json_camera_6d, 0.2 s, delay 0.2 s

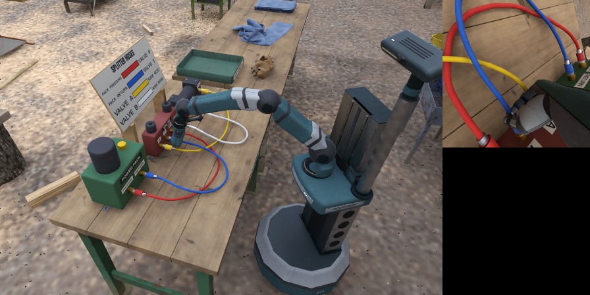R -212 -34 1498, -19 11 98, -25 96 -15, 2, tips 20 34 124, 18 57 125, 6 44 63. Base. Camera 1872, 0 -73 -68
{"arm": {"position": [-0.212, -0.034, 1.498], "rotation": [0.948, 0.275, 0.157, -0.252, 0.955, -0.154], "gripper": 0.002, "thumb": [0.020, 0.034, 0.124], "index": [0.018, 0.057, 0.125], "middle": [0.006, 0.044, 0.063]}, "base": [0.000, 0.000, 0.000]}

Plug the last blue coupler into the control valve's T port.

{"arm": {"position": [-0.207, -0.033, 1.498], "rotation": [0.942, 0.283, 0.180, -0.257, 0.954, -0.151], "gripper": 0.000, "thumb": [0.018, 0.065, 0.110], "index": [0.022, 0.026, 0.109], "middle": [0.006, 0.044, 0.063]}, "base": [0.001, 0.000, -0.001]}
